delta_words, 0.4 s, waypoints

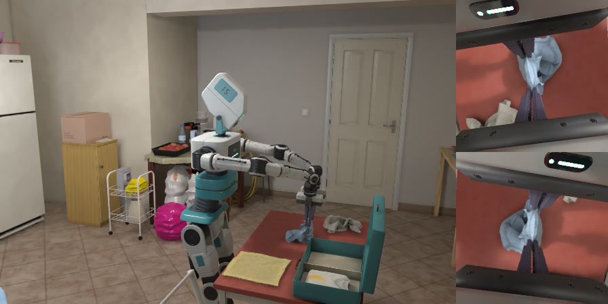R 420 802 1990, -1 100 8, 94 3 -35, 5. L 455 803 2087, -5 100 -5, -94 -3 35, 5. Base. Camera 895, 0 21 98, 100 0 0

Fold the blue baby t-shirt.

R right 0 tipaway 0 open 10 L right 0 tipaway 0 close 3 B500500500
